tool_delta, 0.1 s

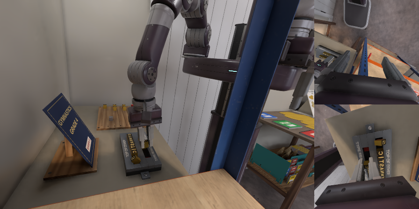R -9 262 404, 12 99 5, -94 13 -33, 17. L 262 56 321, 0 100 0, 60 0 -80, 94. Base. Camera 1166, 3 30 95, 99 -11 0

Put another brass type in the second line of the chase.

R499501504500500500493 L500500500500500500500 B500500500
